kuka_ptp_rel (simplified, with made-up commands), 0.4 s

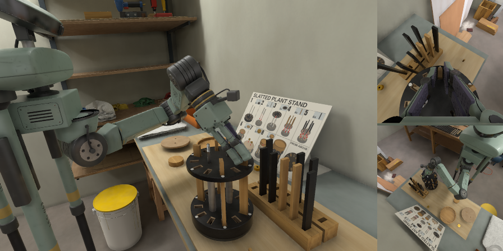R joints -30 92 56 123 96 92 -44, 633 -270 1033, 40 -44 -81, -74 -67 -1, 16. Torso joints 610. Base. Camera 398 -700 1272, 23 92 -31, 96 -27 -9

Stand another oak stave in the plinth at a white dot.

PTP_REL {A1 0.37, A2 1.05, A3 -1.07, A4 -1.04, A5 -1.12, A6 0.54, A7 0.20}
